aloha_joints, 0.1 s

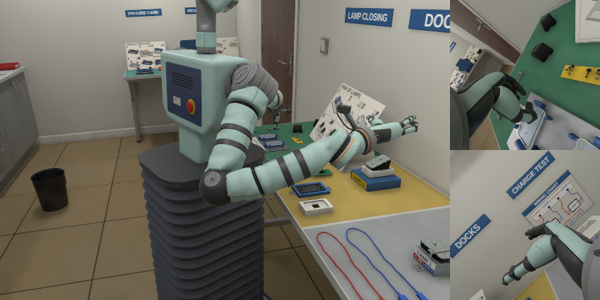R joints -44 23 60 131 124 -35 47, 229 -514 362, 86 51 5, 51 -86 5, 81, tips 13 -10 103, 18 89 104, 3 90 105. L joints 72 49 -93 83 69 -83 134, 553 270 55, -3 1 -100, -74 -68 1, 9, tips 14 -24 91, 15 -55 92, 5 -36 62. Torso joints 308. Base. Camera -589 -999 652, 51 77 -38, 83 -56 -4
[1.251, 0.847, -1.619, 1.456, 1.205, -1.454, 2.347, 0.11, 0.014, -0.024, 0.091, 0.015, -0.055, 0.092, 0.005, -0.036, 0.062, -0.761, 0.404, 1.043, 2.285, 2.160, -0.606, 0.824, 1.00, 0.013, -0.010, 0.103, 0.018, 0.089, 0.104, 0.003, 0.090, 0.105, 0.308, 0.000, 0.000, 0.000]

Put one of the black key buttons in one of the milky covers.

[1.255, 0.852, -1.613, 1.410, 1.129, -1.246, 2.031, 0.09, 0.014, -0.023, 0.090, 0.015, -0.052, 0.091, 0.005, -0.036, 0.062, -0.760, 0.403, 1.042, 2.285, 2.160, -0.607, 0.822, 1.00, 0.013, -0.010, 0.103, 0.018, 0.089, 0.104, 0.003, 0.090, 0.105, 0.309, 0.000, 0.000, 0.000]
